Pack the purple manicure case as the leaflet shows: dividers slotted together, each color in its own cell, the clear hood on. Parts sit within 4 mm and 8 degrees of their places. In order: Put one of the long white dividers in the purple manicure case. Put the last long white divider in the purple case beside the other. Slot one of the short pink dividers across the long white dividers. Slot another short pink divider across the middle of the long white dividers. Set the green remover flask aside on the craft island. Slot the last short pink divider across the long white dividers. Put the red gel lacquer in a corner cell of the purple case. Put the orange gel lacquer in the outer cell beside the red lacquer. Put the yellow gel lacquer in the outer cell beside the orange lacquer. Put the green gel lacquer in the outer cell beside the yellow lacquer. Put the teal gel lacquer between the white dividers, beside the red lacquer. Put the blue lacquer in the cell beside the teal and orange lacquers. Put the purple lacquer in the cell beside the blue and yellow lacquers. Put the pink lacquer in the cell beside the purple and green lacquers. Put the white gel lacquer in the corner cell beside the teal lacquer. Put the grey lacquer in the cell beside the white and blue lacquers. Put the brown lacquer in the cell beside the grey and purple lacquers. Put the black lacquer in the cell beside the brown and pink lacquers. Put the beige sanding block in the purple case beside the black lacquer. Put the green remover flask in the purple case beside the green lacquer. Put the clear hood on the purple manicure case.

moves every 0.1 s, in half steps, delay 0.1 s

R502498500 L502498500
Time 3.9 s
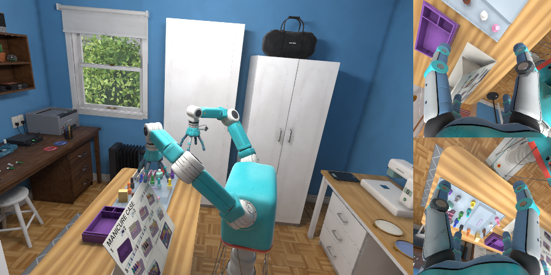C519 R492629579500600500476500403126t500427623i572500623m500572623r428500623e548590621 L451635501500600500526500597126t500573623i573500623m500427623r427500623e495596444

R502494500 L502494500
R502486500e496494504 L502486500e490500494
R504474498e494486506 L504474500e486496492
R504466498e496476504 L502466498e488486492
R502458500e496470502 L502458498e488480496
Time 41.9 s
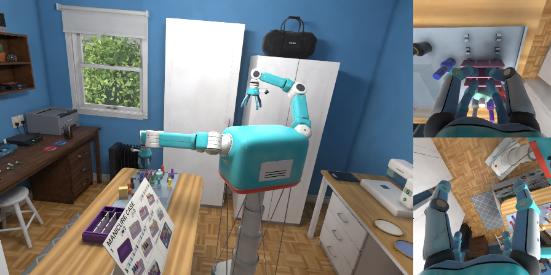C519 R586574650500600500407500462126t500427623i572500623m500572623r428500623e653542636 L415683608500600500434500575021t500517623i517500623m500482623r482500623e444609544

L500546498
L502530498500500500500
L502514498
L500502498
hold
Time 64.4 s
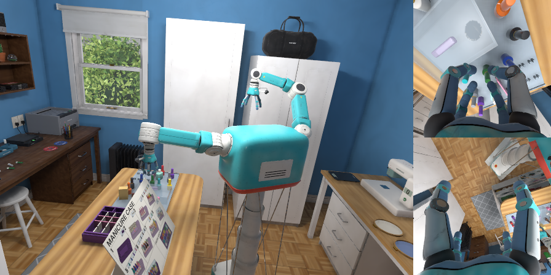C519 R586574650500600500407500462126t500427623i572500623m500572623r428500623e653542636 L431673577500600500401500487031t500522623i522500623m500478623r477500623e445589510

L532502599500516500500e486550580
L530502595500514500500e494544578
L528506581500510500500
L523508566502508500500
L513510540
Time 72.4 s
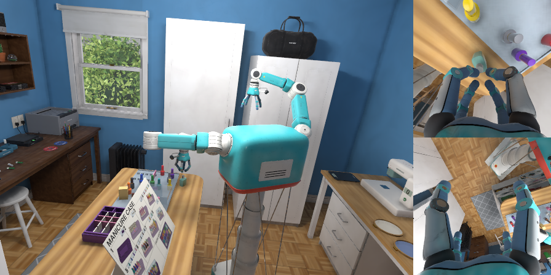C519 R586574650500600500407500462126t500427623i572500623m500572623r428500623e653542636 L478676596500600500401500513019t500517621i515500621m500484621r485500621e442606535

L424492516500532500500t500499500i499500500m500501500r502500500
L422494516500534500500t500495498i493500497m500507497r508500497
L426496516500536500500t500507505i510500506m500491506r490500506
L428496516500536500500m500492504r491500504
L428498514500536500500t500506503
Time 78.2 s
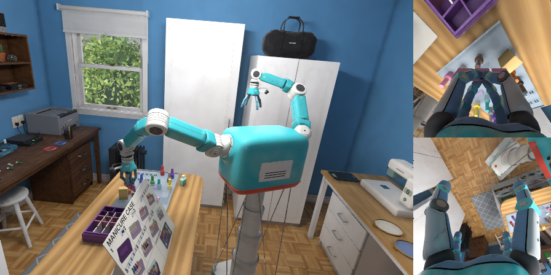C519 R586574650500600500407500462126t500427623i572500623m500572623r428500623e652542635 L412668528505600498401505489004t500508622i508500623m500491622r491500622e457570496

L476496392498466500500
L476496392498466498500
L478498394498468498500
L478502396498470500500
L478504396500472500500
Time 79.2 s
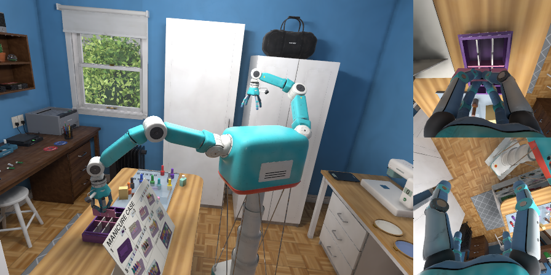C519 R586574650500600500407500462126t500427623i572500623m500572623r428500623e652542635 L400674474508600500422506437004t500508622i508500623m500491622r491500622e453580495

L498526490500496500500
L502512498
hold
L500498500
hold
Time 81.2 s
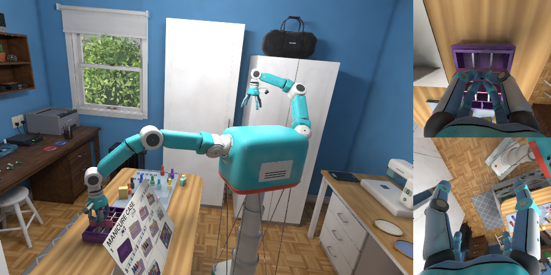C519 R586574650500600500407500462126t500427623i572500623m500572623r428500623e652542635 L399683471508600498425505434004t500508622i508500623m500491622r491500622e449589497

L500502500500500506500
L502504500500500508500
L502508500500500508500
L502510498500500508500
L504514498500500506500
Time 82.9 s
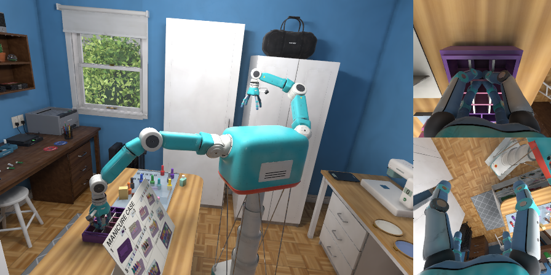C519 R586574650500600500407500462126t500427623i572500623m500572623r428500623e652542635 L399691470500600498425499434006t500509623i509500623m500490623r490500622e449591497

L500492500t500503500i503500500m500497500r497500500
L502490500t500504500i504500500m500496500r496500500
L502480500t500510500i511500500m500490500r490500500
L502468502502502500500t500508500m500492500r492500500
L506450514502504500500i507500500
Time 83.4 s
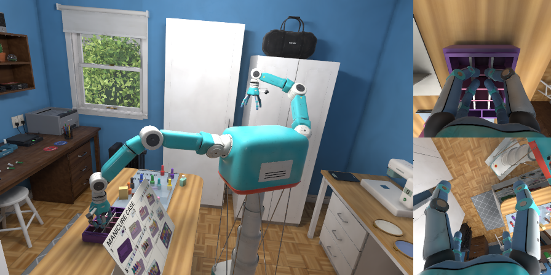C519 R586574650500600500407500462126t500427623i572500623m500572623r428500623e652542635 L399688471500600498425499434020t500517623i516500623m500483623r484500622e449589497

L511436532500506500500
L519440558500506500500
L524454580500508500500
L526470595500510500500e526452487
L528482601500512500500
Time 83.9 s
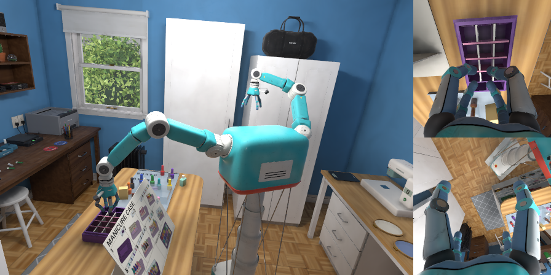C519 R586574650500600500407500462126t500427623i572500623m500572623r428500623e652542635 L404675485500600499421499439027t500520623i521500623m500479623r480500623e456573494

L528492605500512500500i499500500
L530498603500512498500
L530498607500512498500
L530498607500512500500
L530500607502514500500
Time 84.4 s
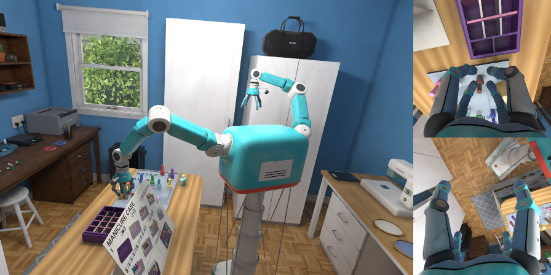C519 R586574650500600500407500462126t500427623i572500623m500572623r428500623e653542636 L412673515500600499414499449027t500520623i520500623m500479623r480500623e459567495

L532500607502514500500
L530500607500514500500
L530500607500514500500
L530498607502512500500
L530498607502512500500
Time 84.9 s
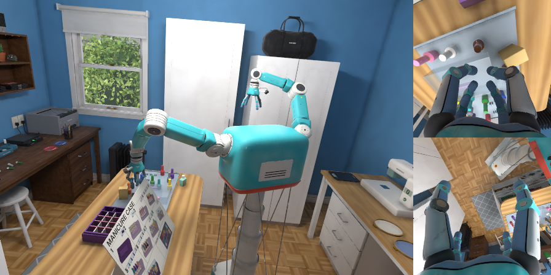C519 R586574650500600500407500462126t500427623i572500623m500572623r428500623e653542636 L421673547499600499408499461027t500520623i520500623m500479623r480500623e453574500

L530498607500514500500
L530498607500514500500
L530500607500514500500
L530500607500514500500e473564559
L530498607502512500500
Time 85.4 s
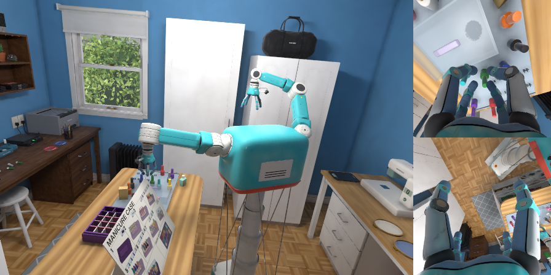C519 R586574650500600500407500462126t500427623i572500623m500572623r428500623e653542636 L429673574500600499404499473027t500520623i520500623m500479623r480500623e446589508

L532498607502512500500
L532500603500512500500
L530500603500512500500
L528500601500510500500
L528502597502508500500
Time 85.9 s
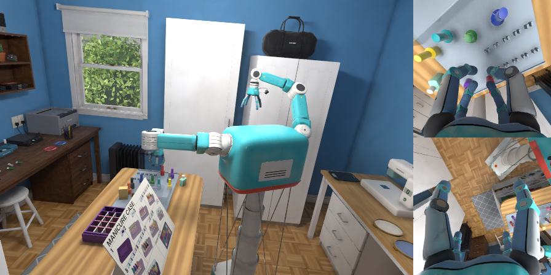C519 R586574650500600500407500462126t500427623i572500623m500572623r428500623e653542636 L437673603500600499401500484027t500520623i520500623m500479623r480500623e442604530

L526506583502508500500
L519508566500506500500
L513512540500504500500
L506512518
L502506504
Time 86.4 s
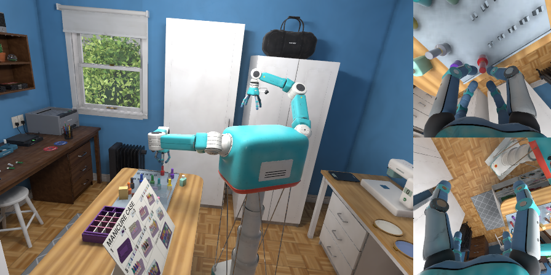C519 R586574650500600500407500462126t500427623i572500623m500572623r428500623e653542636 L443676621500600499401500489027t500520623i520500623m500479623r480500623e446612549

hold
hold
hold
hold
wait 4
L500504496
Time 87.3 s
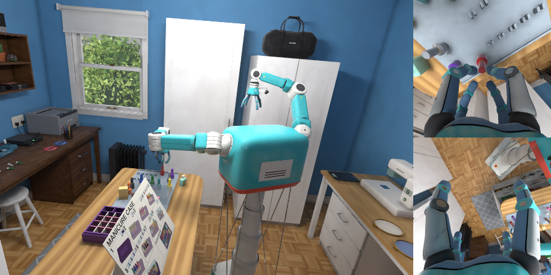C519 R586574650500600500407500462126t500427623i572500623m500572623r428500623e653542636 L443677622500600500401500489027t500520623i520500623m500479623r480500623e446613550

L500514498
L502528498
L502534498
L500528498
L500518498
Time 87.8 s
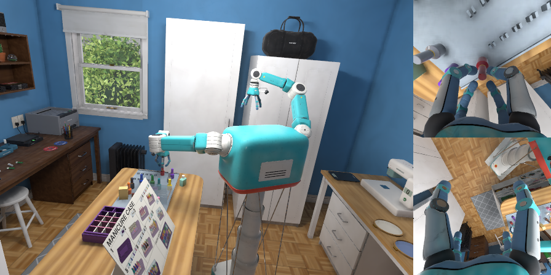C519 R586574650500600500407500462126t500427623i572500623m500572623r428500623e653542636 L443683622500600500401500489027t500520623i520500623m500479623r480500623e446615550

hold
L500500498
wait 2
Lt500497500i496500500m500503500r503500500
Lt500496500i495500500m500504500r504500500
Li495500500
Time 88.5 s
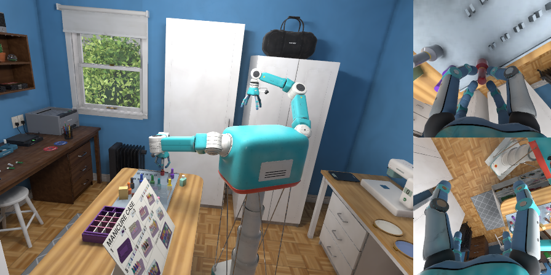C519 R586574650500600500407500462126t500427623i572500623m500572623r428500623e653542636 L443685622500600500401500489026t500520623i520500623m500480623r480500623e447617550

Lt500496500i495500500m500504500r504500500
Lt500496500i495500500m500504500r504500500
Lt500496501i495500500m500504501r504500501
Lt500496500i494500499m500504500r504500500
Lt500501500i499500499m500505500r501500500
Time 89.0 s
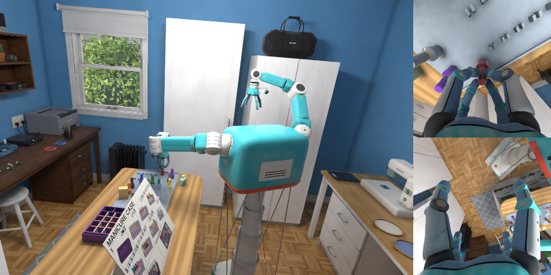C519 R586574650500600500407500462126t500427623i572500623m500572623r428500623e653542636 L443685621500600500401500489015t500514623i513500624m500485623r485500623e447617550

Lt500498499i496500498m500504498r504500498
Lt500493497i490500495m500509495r510500495
Lt500488494i484500491m500514492r516500492
Lt500488494i482500490m500516491r517500491
L502496500
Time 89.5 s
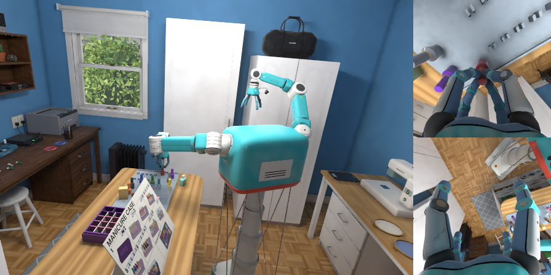C519 R586574650500600500407500462126t500427623i572500623m500572623r428500623e653542636 L442685622500600500401500489011t500512623i512500623m500488623r487500623e447617550

L502486500t500489494
L500470498r517500491
L498446490500498500500
L496428480500496500500
L489422464502494500500
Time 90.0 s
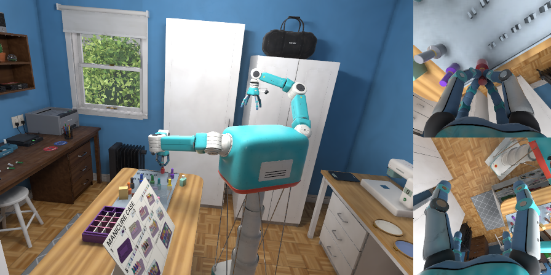C519 R586574650500600499407500462126t500427623i572500623m500572623r428500623e653542636 L442678620500600500401500488010t500512623i511500623m500488623r487500623e445612547

L483428444500494500500
L476444424500494500500
L472460413500494500500
L470474405500494500500
L468484399500494500500
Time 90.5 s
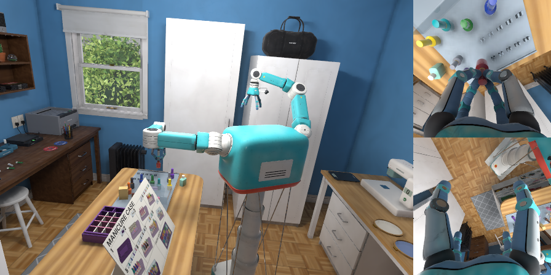C519 R586574650500600499407500462126t500427623i572500623m500572623r428500623e653542636 L437664605500600500401500483010t500512623i511500623m500488623r487500623e442602532

L466490397500492498500
L466494397500492498500
L468496399500492500500
L468498397498492500500
L468498397498492500500
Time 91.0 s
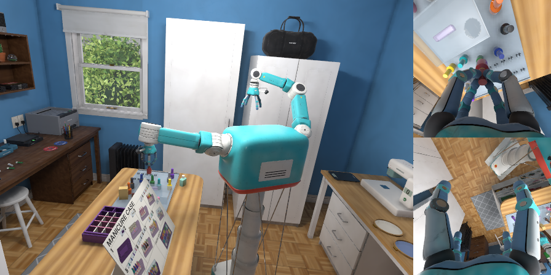C519 R586574650500600500407500462126t500427623i572500623m500572623r428500623e653542636 L428662577500600501403500476010t500512623i511500623m500488623r487500623e446587509

L466496397500492500500
L466496397500492500500
L466496397500490500500
L468496397500490500500i484501491r517501490
L468496397500492500500e526470477
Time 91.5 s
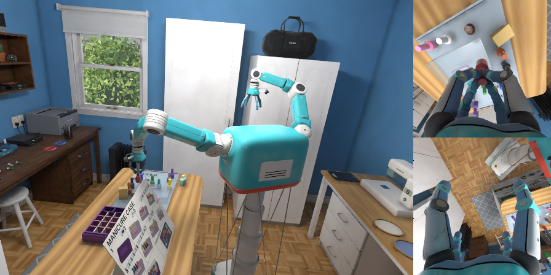C519 R586574650500600500407500462126t500427623i572500623m500572623r428500623e653542636 L418662549500600500405500468010t500512623i511500623m500488623r487500623e455570499

L466496397500492500500
L466496397500492500500
L468496397498492500500
L468496397498492500500
L468498397500492500500
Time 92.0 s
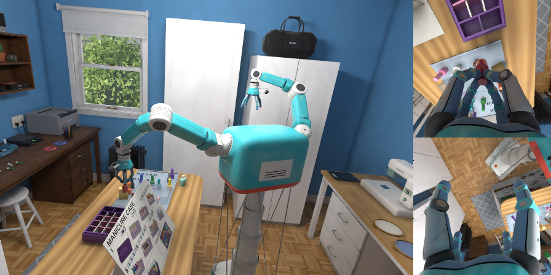C519 R586574650500600500407500462126t500427623i572500623m500572623r428500623e653542636 L409662521500600500408500461010t500512623i511500623m500488623r487500623e460564494

L466498399500492500500
L466498399500492500500
L468498399500492500500
L468500401500494500500
L468504401500494500500t500490495i486501493m500513493r514501492
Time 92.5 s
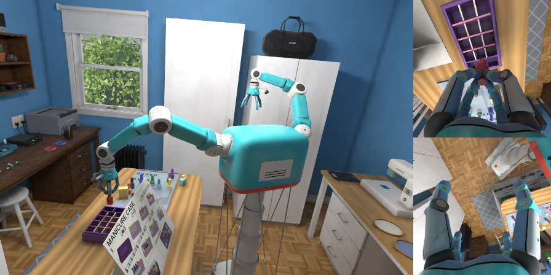C519 R586574650500600500407500462126t500427623i572500623m500572623r428500623e653542636 L399662493500600500411500454010t500512623i511500623m500488623r487500623e460567492

L470512407500494500500t500492496i489501495m500511495r512501494
L472520413500494500500i489501494r512501494
L477530432498496500500i488501494r512501494
L481538454498498502500i488501494m500511494r512501494
L491536474i488501494r512501494
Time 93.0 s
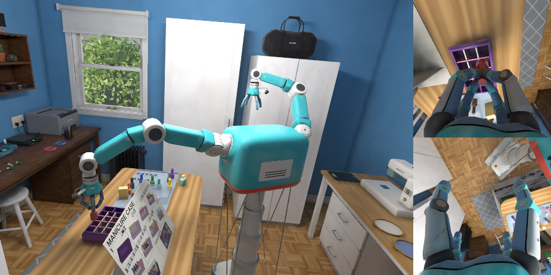C519 R586574650500600500407500462126t500427623i572500623m500572623r428500623e653542636 L391667470501600500414501449011t500512623i511500623m500488623r487500623e451582496

L498524488i488501494r512501494
L500510498i488502494r512502494
L500502500i488502494r512502494
Li488502494r512502494
Li488502494r512502494
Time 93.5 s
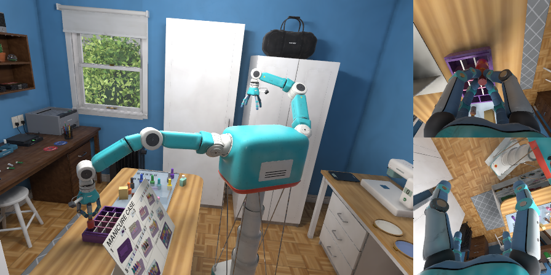C519 R586574650500600500407500462126t500427623i572500623m500572623r428500623e653542636 L390673466500600500414500449011t500512623i511500623m500488623r487500623e449590497

Li488502494r512502494
Li488502494r512502494
Li488502494r512502494
Li488502494r512502494
Li488502494r512502494
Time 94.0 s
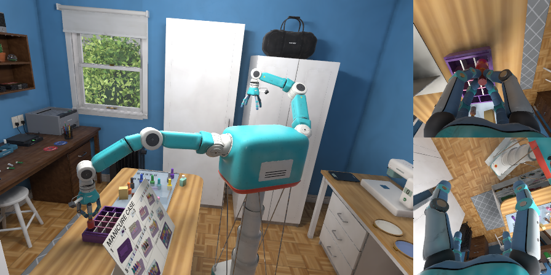C519 R586574650500600500407500462126t500427623i572500623m500572623r428500623e653542636 L390673466500600500414500449011t500512623i511500623m500488623r487500623e449590497

Li488502494r512502494
L502500498i488502494r512502494
L502508498i488502494r512502494
L502518498i488502494r512502494
L500522498i488502494r512502494
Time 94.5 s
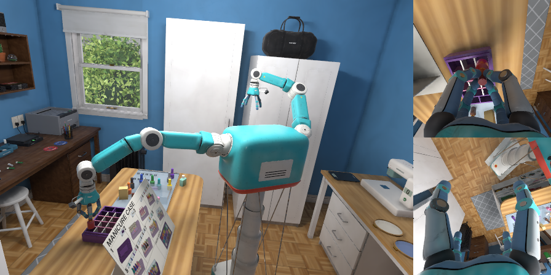C519 R586574650500600500407500462126t500427623i572500623m500572623r428500623e653542636 L390674466500600500414500448011t500512623i511500623m500488623r487500623e449591497

L500526498i488502494r512502494
L500536500i488502494r512502494
L500538500i488502494r512502494
L500530500i488502494r512502494
L500516500i488502494r512502494
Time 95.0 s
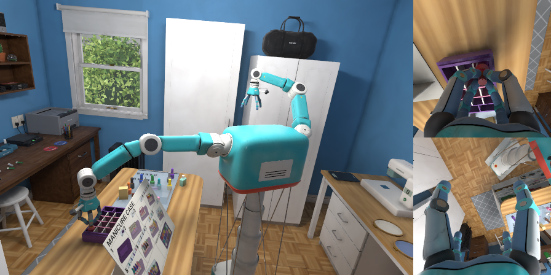C519 R586574650500600500407500462126t500427623i572500623m500572623r428500623e653542636 L390683466500600500414500448011t500512623i511500623m500488623r487500623e447598498

Li488502494r512502494
Li488502494r512502494
Li488502494r512502494
Li488502494r512502494
Lt500496498i494501497m500506497r506501497
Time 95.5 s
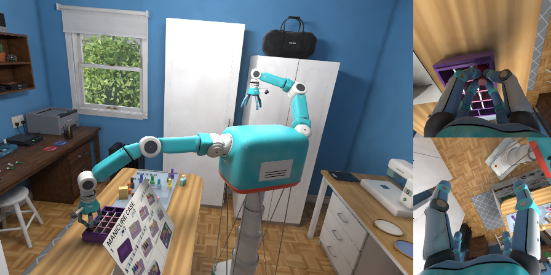C519 R586574650500600500407500462126t500427623i572500623m500572623r428500623e653542636 L390686466500600500414500448011t500512623i511500623m500488623r487500623e447600498

Lt500499500i499500500m500501500r501500500
L500496498t500502500i502500500m500499500r499500500
L500494498t500503500i503500500m500497500r498500500
L502488500t500504499i504500499m500496499r496500499
L502478500t500506500i508500500m500493500r493500500
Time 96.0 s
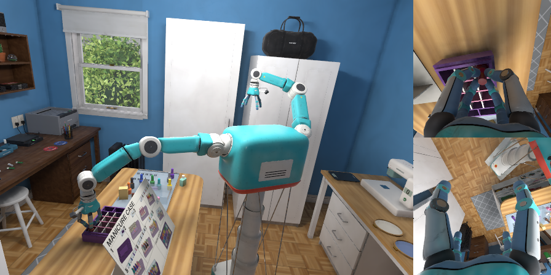C519 R586574650500600500407500462126t500427623i572500623m500572623r428500623e653542636 L390685466500600500414500448016t500515623i514500624m500485623r485500623e447600498

L502466506t500505500i506500500r495500500
L504456518500498500500m500496500
L507456542
L511466570500498500500
L516478590500496500500
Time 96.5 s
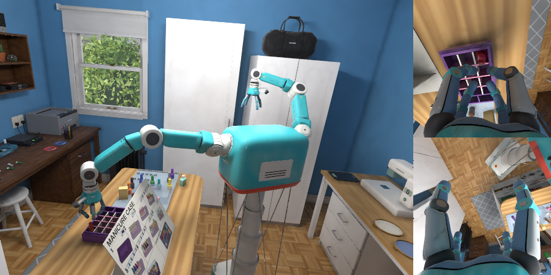C519 R586574650500600500407500462126t500427623i572500623m500572623r428500623e653542636 L391676473500600500415499448028t500520623i520500623m500479623r480500623e449588498

L516486600
L514492602500498500500
L514496604
L516498606500496500500
L516498608
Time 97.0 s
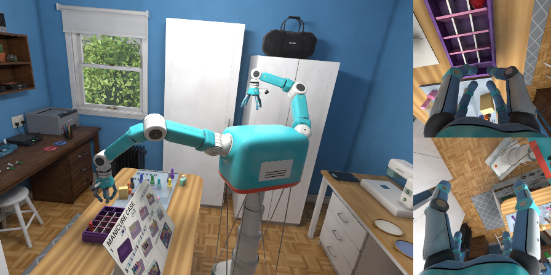C519 R586574650500600500407500462126t500427623i572500623m500572623r428500623e653542636 L395673501499600500416499446028t500520623i520500624m500479623r479500623e454576495

L516498608500496498500
L516500608500496498500
L514500608500496500500
L516500606500496500500
L516500604502496500500
